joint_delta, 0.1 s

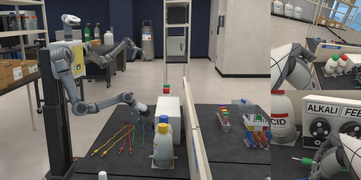R joints 16 13 -33 94 2 -57 65, 643 -69 49, 11 45 -88, 97 -23 1, 0, tips 18 40 122, 21 58 124, 7 47 76, -11 44 68. L joints 10 60 35 94 102 -90 22, 523 552 407, 0 -77 -64, -100 0 0, 104, tips 9 10 133, 25 -112 135, 7 -113 135, -11 -113 131. Torso joints 826. Base. Camera 842 -1921 772, -14 95 -27, 99 14 -3

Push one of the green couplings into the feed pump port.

R488495480534394433644501t501511496i501489494m500500497r500500498 L501500499500499500500500t500500500m500500500 B500500500
